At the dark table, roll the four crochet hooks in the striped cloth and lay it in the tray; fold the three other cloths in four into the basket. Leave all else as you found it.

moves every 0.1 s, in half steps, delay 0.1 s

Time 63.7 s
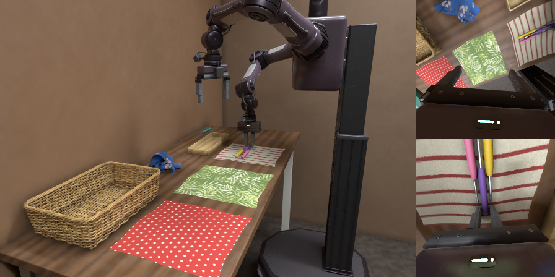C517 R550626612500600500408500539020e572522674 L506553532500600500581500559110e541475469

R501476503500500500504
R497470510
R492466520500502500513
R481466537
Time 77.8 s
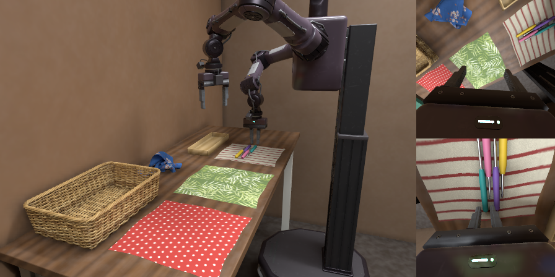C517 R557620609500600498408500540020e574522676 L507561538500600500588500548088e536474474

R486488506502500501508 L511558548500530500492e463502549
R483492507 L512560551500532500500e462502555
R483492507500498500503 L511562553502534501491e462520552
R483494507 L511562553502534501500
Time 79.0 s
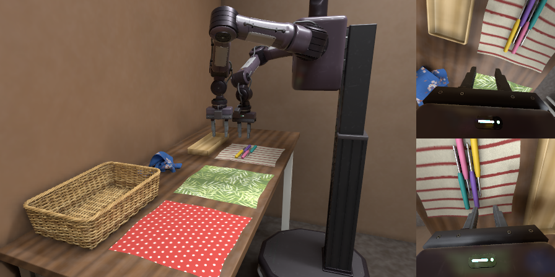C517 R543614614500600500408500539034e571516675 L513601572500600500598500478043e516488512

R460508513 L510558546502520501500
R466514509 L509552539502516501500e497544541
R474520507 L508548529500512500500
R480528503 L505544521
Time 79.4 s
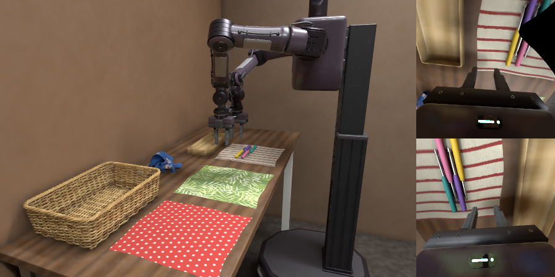C517 R534616617501600500408501539037e570517673 L515613582500600500593500463038e515496525

R486530502 L504538513502502501497
R493524501 L504528509502500501497
R494516499 L503520504
L502510501e499516502
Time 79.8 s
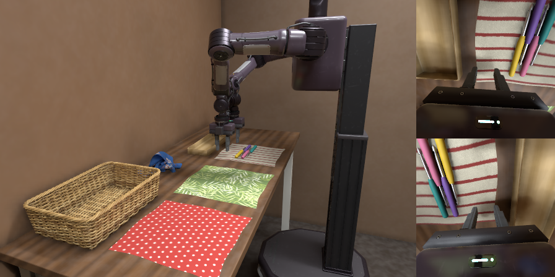C517 R530622618501600500408501539037e568519671 L516622586500600500592500461038e515503529

hold
hold
hold
R502502501
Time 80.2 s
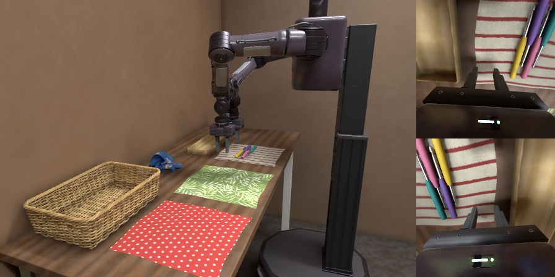C517 R530623618500600500408500539037e568520671 L516623586500600500592500461035e515505529

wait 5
L503502499
hold
hold
hold
R503502499 L503502499
R503506499 L503506499e500512496
R503510499 L503508499e499524493
R504510497 L501512498e500522496
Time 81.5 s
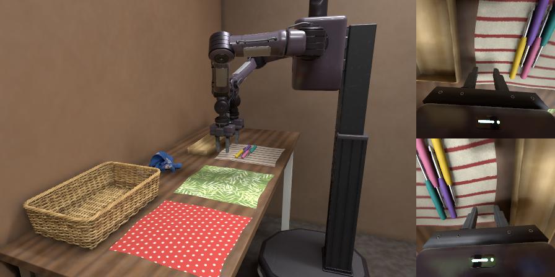C517 R530623618500600500408500539037e568520671 L516623586500600501592500461035e515506529

R504512497 L500512500e501514503
R503512499 L503512499e501510503
R503514499 L503514499e501516498
R503512499 L501512498e501516498
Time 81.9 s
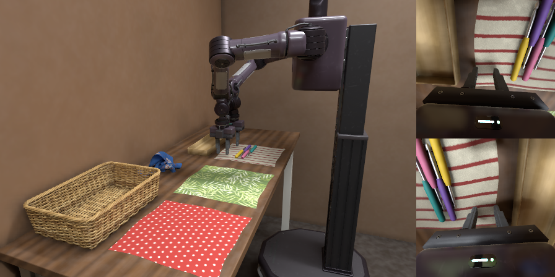C517 R530626618501600500408500539037e568522670 L516626586500600501592500461035e515509528

R503508499 L501508498e502518496
R503506499 L502506501e502516496
Le501510498
hold
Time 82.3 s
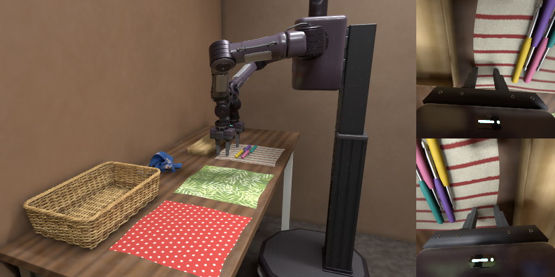C517 R530627618500600500408500539037e568522670 L516627586500600501592500461035e515512527

L501502498
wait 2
R503504499 L501504498
R503506499500500500494 L501506498499500502495
hold
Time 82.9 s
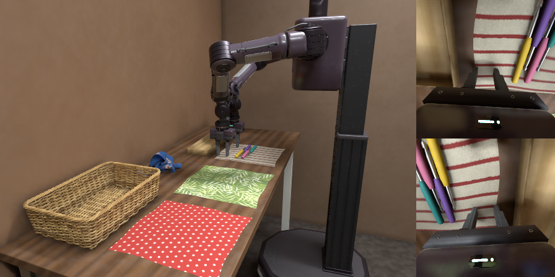C517 R530627618500600500408500539037e568522670 L516627586500600501592500461035e515513527

hold
hold
R503506499
hold
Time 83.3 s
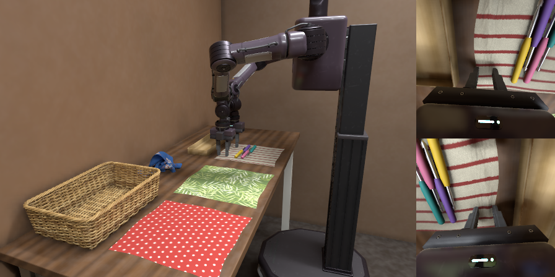C517 R530627618500600500408500539031e568522670 L516627586500600500592500461030e515513527

R503506499500500500495 L501506498500500500495
R505506498 L503506499
R506506497500500500495 L504506497500500500495
R506506497 L506506497
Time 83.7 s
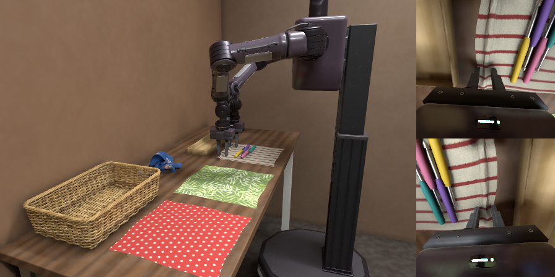C517 R530627618499600500408499539026e568522670 L516627586500600500592500461025e515513527

R508506497498500499495 L506506497500500500495
R508506497 L507506495
R508506497501500498495 L507506495498500499495
R508506497 L509506496
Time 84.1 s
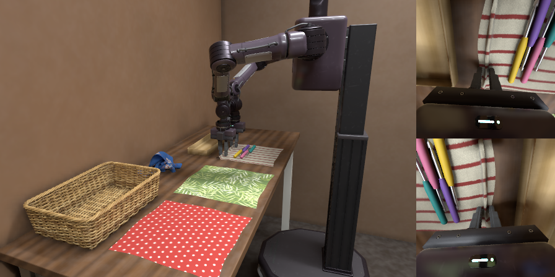C517 R531627617500600499408500539016e569522670 L517627585499600501592501461015e515513526

R508506497500500500497 L508506497500500500497
L508506497
R507506499500500500497 L506506497501500498497
R508506497 L509506496
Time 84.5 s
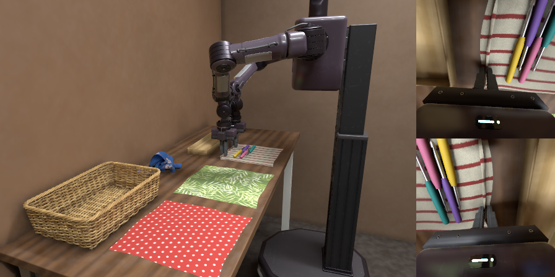C517 R532627617499600500408500539007e569523670 L518627585499600500592501461005e515513526

R508506497
R508506497 L506506497
R507506499501500498497 L506506497
L506506497498500499504
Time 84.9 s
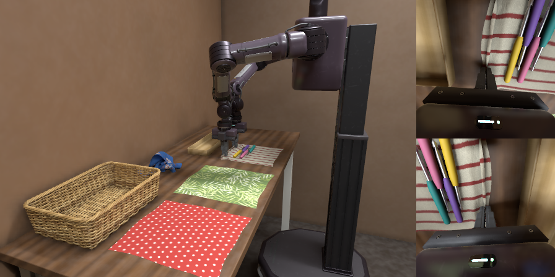C517 R533627616499600500408499540002e569523670 L518627585500600501592500461002e515513526

hold
R504506500498500499504
hold
hold
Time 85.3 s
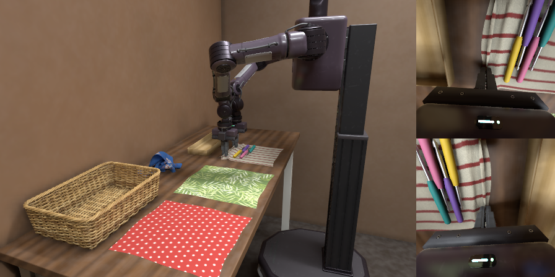C517 R533627616500600500408500540002e569523670 L518627585500600500592500461002e515513526

hold
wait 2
Le502514496
Le504530484
Le506542476
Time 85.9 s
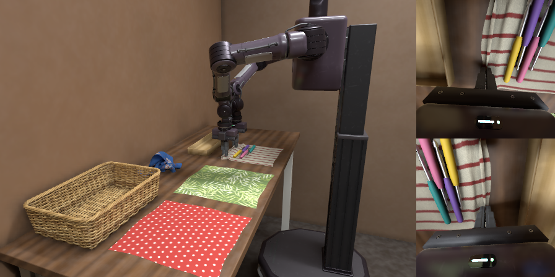C517 R533627616500600499408500540002e569523670 L519627585500600500592500461002e515514525

L503506499500500500500e508546475
Le512550477
Le514548478
R503504499 L504504497e511534483
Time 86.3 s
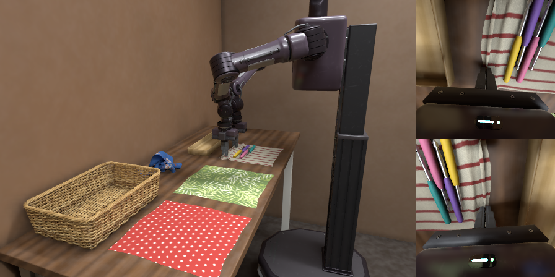C517 R533627616500600500408500540002e569523670 L519627585500600500592500461002e517523520

R503500499502498501500 L504500497501500503500
R503492499503498504500 L505492498
R502484501502500505500 L505484498502500505500
R502478501502502505500 L506478497503500506500
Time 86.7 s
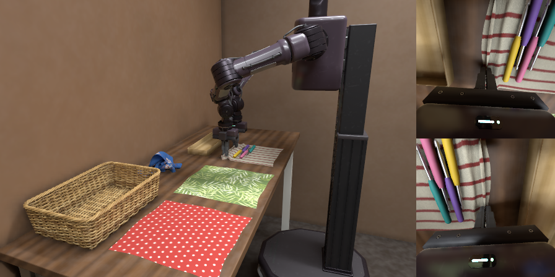C517 R533627616499600500408499539002e569522671 L519627584499600501592501461002e518527517

R503478499503500506500e496482503 L508476497503500506500
R506480497504500509500 L509478496503500508500
R509480496503500511500 L512482495503500511500
R513482496505500512500 L516484495505500512500
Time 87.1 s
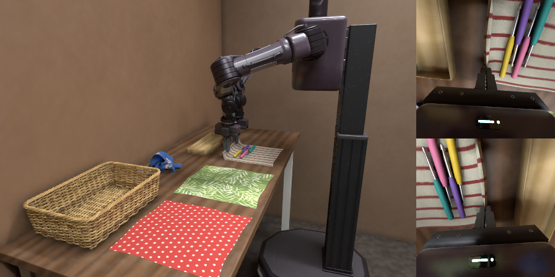C517 R534622616493600503408493539002e569519672 L520621584494600503592507461002e518525514

R516482495505500512500 L516484495505500512500
R517486493507500513500 L515486492504500513500
R517490493506500514500 L518488491506500514500
R520494492508500515500 L518492491506500514500
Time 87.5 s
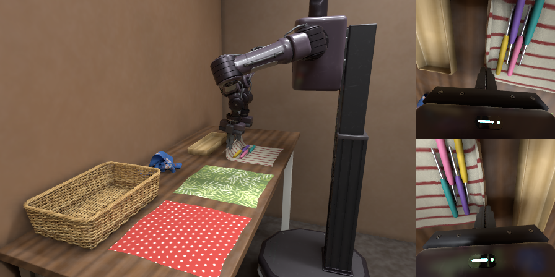C517 R537617615484599507409483539002e570518673 L524618583484599507591517462002e518524511

R522494491508500515500 L520494492505500516500
R522496491508500515500 L521496490507500517500
R520498492508500515500 L522498491507500517500
R520500492508500515500 L521500490505500516500
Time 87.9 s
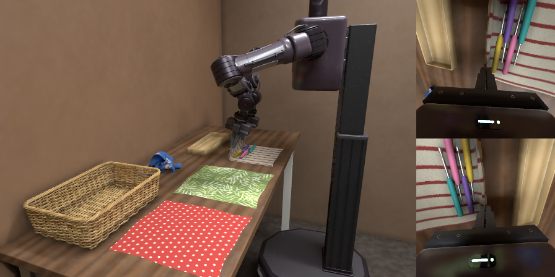C517 R541616613473596512412470538002e569519672 L527616581473595512588530463002e518525508

R522502493507500517500 L521502490506500514500
R522506491505500516500 L522506491506500514500
R522506491506500514500 L521506490505500516500
R522506493508500515500e480518460 L520508492507500517500
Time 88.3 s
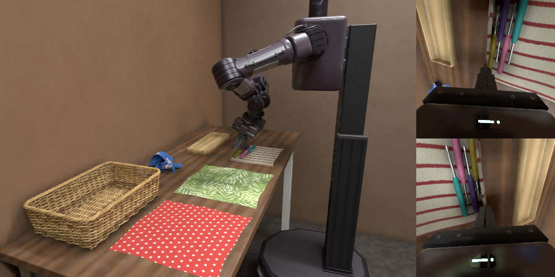C517 R545616611461591516417458536002e567522668 L532616579462591516584542465002e519527508

R520510492508500515500e476516451 L520508492508500515500
R521512486506500514500e463502429 L521510490506500514500
R522512489508500515500e445480397 L520512492505500516500
R521512490508500515500e443464367 L519512494507500517500
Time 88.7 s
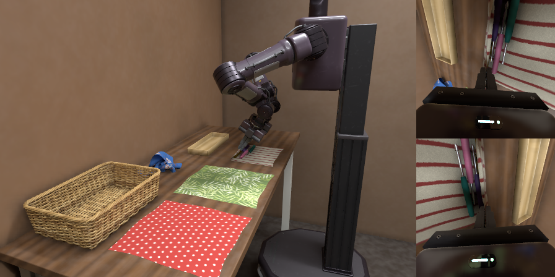C517 R550618609451585520422447533002e561525657 L536617577451585521578553467002e520531509

R517510493506502514500e455456348 L517510493506500514500e496506516
R510508498505502512500e475464365 L514508494505502512500e498502512
R507504499504502509500e493480406 L512506495503502508500e498500512
Re500492448 L507504499503500504500e499500511
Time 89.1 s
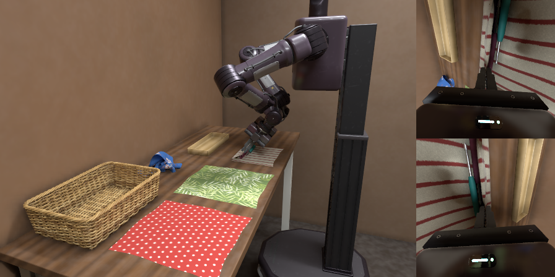C517 R553620608443578524428438530002e552517627 L539619576442578525572563469002e521533512

R504502500 Le502498505
R503504499500500500500
R503502499
hold
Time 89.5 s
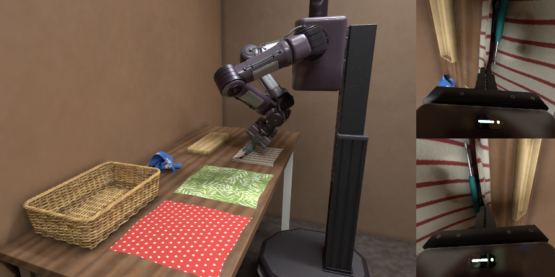C517 R553620608441577525429436530002e551515620 L540620575441577526571564470002e520533514

hold
L503502499499500502500
hold
hold
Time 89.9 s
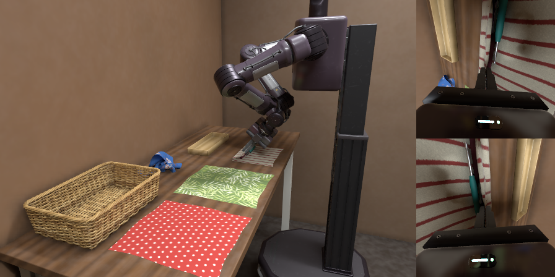C517 R553620608441577525429436530002e551516620 L540620575441577525570564470002e521533514

L500500500
hold
hold
hold
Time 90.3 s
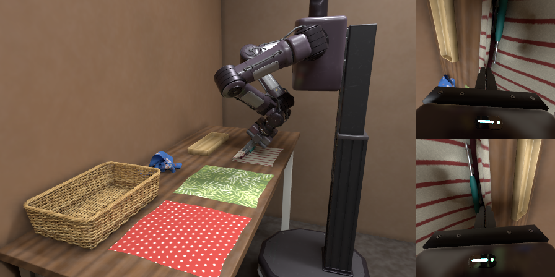C517 R553620608441577525429436530002e551516620 L540620575441577525570564470002e521533513

hold
hold
hold
hold
hold
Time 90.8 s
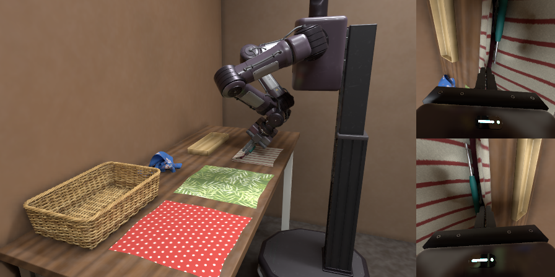C517 R553620608441577525429436530002e551516620 L540620575441577525570564470002e521533513

hold
hold
hold
hold
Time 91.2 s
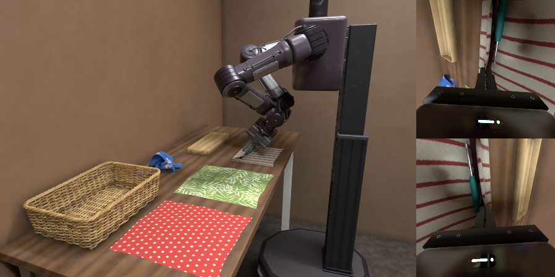C517 R553620608441577525429436530002e551516620 L540620575441577525570564470002e521533513

hold
hold
hold
hold
hold
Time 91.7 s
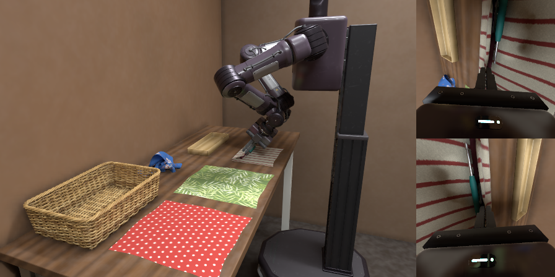C517 R553620608441577525429436530002e551516620 L540620575441577525570564470002e521533513

hold
hold
hold
hold
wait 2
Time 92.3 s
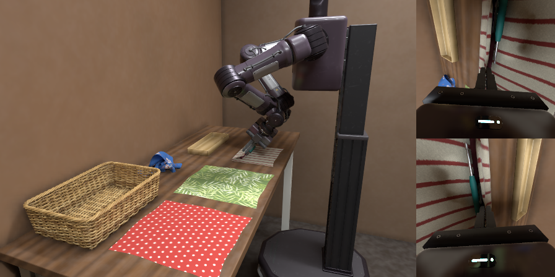C517 R553620608441577525429436530002e551516620 L540620575441577525570564470002e521533513

hold
hold
hold
hold
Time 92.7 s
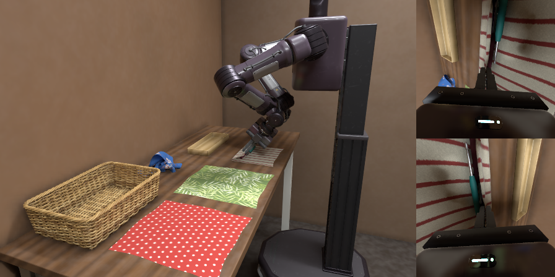C517 R553620608441577525429436530002e551516620 L540620575441577525570564470002e521533513

hold
hold
hold
hold
hold
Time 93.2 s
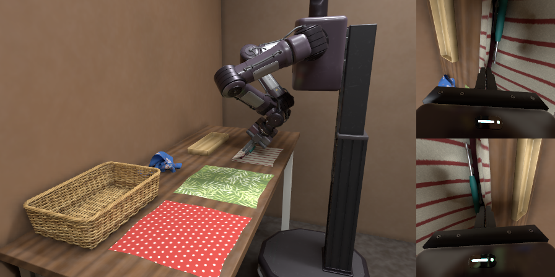C517 R553620608441577525429436530002e551516620 L540620575441577525570564470002e521533513

hold
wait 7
R503502499 L503502499
L504502500
R504502500 L507504499
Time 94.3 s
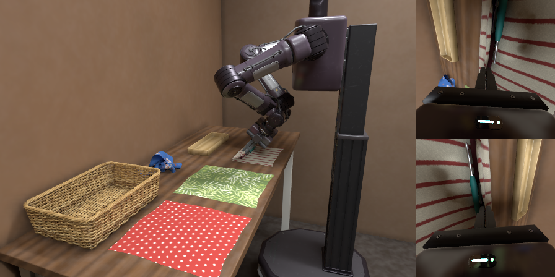C517 R553620608441577525429436530002e552516620 L540620575441577525570564470002e521533513

L508504497
R503502499 L508504497
L508504497
L505504498
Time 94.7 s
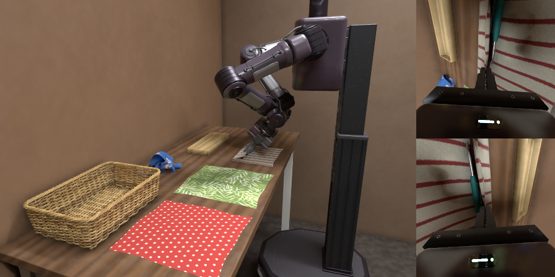C517 R554620608441577525429436530002e552516620 L542620575441577525570564470002e521534513

hold
hold
hold
R502502501500500500513 L503500499500500500513
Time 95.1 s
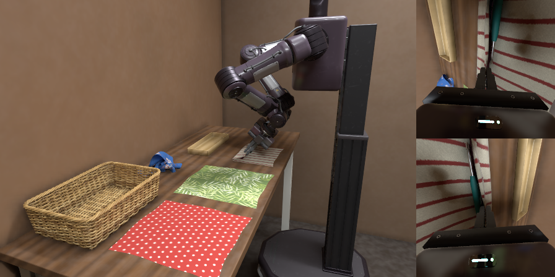C517 R554620608441577525429436530002e552516620 L542621575441577525570564470002e521534514

hold
hold
hold
hold
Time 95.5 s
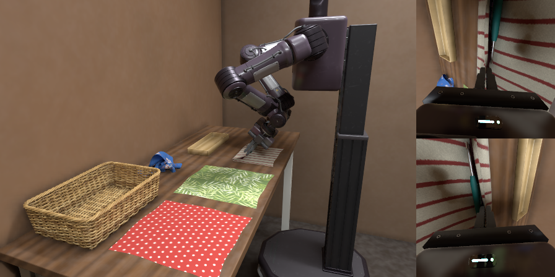C517 R554620608441577525429436530003e552516620 L542621575441577525570564470010e521535513

hold
hold
hold
hold
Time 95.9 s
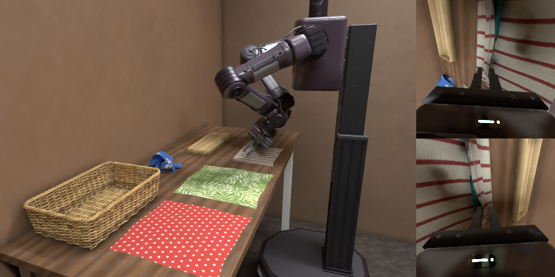C517 R554620608441577525429436530015e552516620 L542621575441577525570564470015e521535513

hold
hold
L500502500
R500502500 L499502502 B499500499
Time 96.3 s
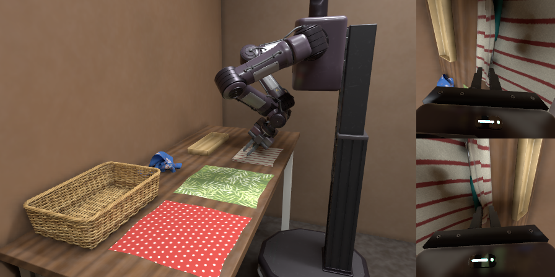C517 R554620608441577525429436530015e552516620 L542621574441577525570564470015e521535513

R495502502 L495502504 B496501498
R489500503499498502500 L491500504500498500500 B494502497
R487500504e496482507 L489500503 B492503496
R483502507500498500500 L487502504500498500500 B490503495
